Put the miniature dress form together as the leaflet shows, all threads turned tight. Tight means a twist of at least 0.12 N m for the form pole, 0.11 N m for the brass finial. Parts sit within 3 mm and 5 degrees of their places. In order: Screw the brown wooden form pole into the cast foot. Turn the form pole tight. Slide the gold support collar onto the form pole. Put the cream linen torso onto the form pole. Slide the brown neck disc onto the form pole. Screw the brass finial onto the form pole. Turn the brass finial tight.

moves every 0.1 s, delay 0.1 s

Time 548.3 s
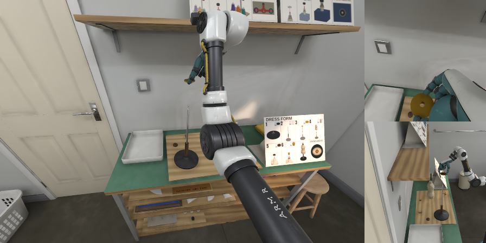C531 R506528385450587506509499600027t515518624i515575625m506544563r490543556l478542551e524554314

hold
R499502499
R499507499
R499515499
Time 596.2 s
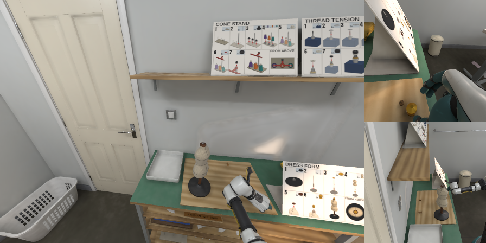C526 R605678355526589537582501442042t515518624i524575625m506576625r490540566l478539560e559634272

R503511505
R504516507
R505517507
R504515506499501499500t500501500
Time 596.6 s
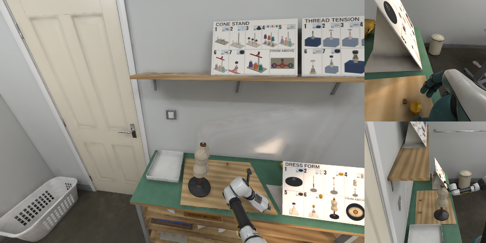C526 R606684357526589537582501442042t515518624i524575625m506576625r490540566l478539560e558633275

R503511504t500505500i500498500m500498500r500500499l500500499
R501507503500500500500t500503500m500497500r500500499
Rt500504500m500498500
Rt500499500i500501500m500501500r500500501l501500500
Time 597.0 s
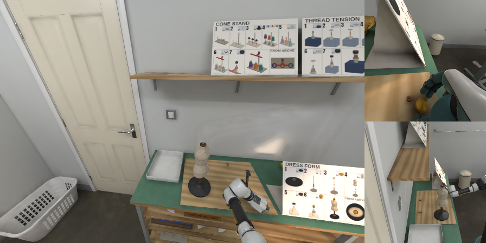C526 R608689359526589536581500442037t515521624i524574625m506573625r490540566l478539559e557631279

Ri500499500m500499500r500500501
Rt500511500i500489500m500488500
Rm500488500
Ri500489500m500489500
Rt500503499i500499499m500499499r500500499
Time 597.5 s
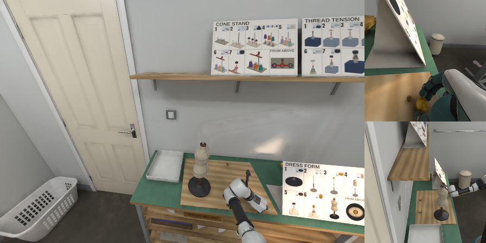C526 R608689359526589537581500442022t515528625i524566625m506565625r490540566l479539559e557631280

Rt500507497i499499499m500498498r500500497l500500498
Rt501511496i499498498m500497497
Rt501510497i499497499r500500497l501500497
Ri499495499m500494498r500500497
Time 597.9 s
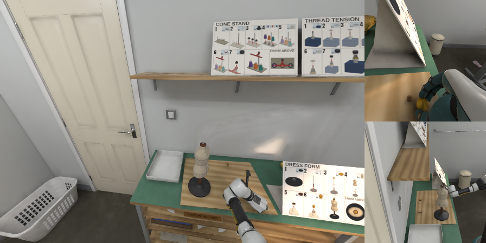C526 R608689359526589537581500442020t515530624i523565625m506565625r490540564l479539558e557631280

Rr500500497l501501498
Rr500500497l500500498
Rt500509498r500500497l500500498
hold
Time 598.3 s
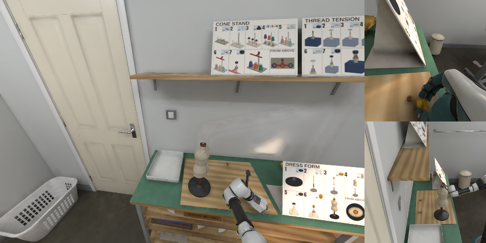C526 R608689359526589537581500442019t516531624i523564625m506565625r490540561l479540555e557631279

Ri500496499r500501497l500501498
hold
hold
Rr499501499l500501498
hold
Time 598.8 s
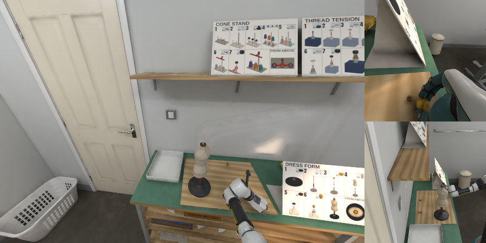C526 R608689359526589537581500442019t515530624i524564625m506564625r490541557l478541552e557631280

hold
R499492499r500501499
R499486499
R499477499
R498470501500499500500
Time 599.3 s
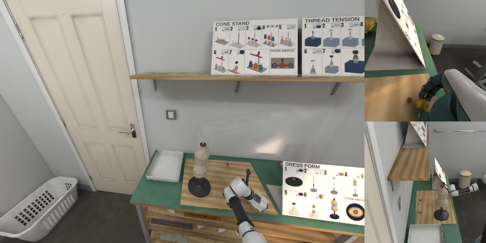C526 R607686359526589537581500442019t515530624i524564625m506564625r490542556l478541551e557631279

R492462509499493501500
R485456518497486502500
R478453525496479503500
R473453528496476503500
